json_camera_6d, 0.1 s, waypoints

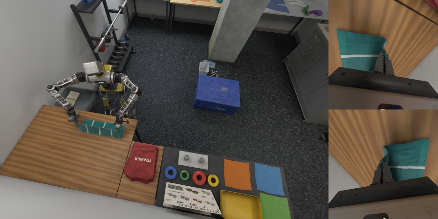R -931 155 1516, 4 82 57, 21 -56 80, 3. L -479 222 1491, -23 78 59, -8 59 -81, 3. Base. Camera 2361, 2 -48 -87
{"right": {"position": [-0.931, 0.155, 1.516], "rotation": [-0.977, -0.082, 0.196, 0.208, -0.562, 0.800], "gripper": 0.003}, "left": {"position": [-0.479, 0.222, 1.491], "rotation": [0.970, 0.230, 0.072, -0.080, 0.588, -0.805], "gripper": 0.003}, "base": [0.000, 0.000, 0.000]}

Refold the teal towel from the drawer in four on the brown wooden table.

{"right": {"position": [-0.924, 0.135, 1.560], "rotation": [-0.980, -0.104, 0.169, 0.198, -0.485, 0.852], "gripper": 0.005}, "left": {"position": [-0.474, 0.201, 1.535], "rotation": [0.975, 0.218, 0.039, -0.078, 0.505, -0.859], "gripper": 0.000}, "base": [0.000, 0.000, 0.000]}
